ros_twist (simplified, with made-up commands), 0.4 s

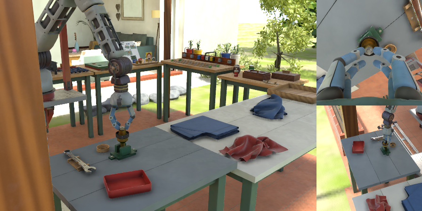R 656 188 133, 1 0 -100, -62 -78 -1, 18, tips 19 -17 147, 18 17 147, -18 17 147, -18 -17 147. Camera 1692 -491 590, -73 62 -29, 65 76 0

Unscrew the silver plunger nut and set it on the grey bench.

twist: {linear: {x: -0.007, y: -0.034, z: 0.002}, angular: {x: -0.01, y: 0.00, z: 1.99}}
gripper: {position: 0.001}
thumb: {thumb_x: 0.000, thumb_y: 0.013, thumb_z: -0.006}
index: {index_x: 0.000, index_y: -0.021, index_z: -0.008}
middle: {middle_x: 0.000, middle_y: -0.016, middle_z: -0.007}
ring: {ring_x: 0.000, ring_y: 0.016, ring_z: -0.007}
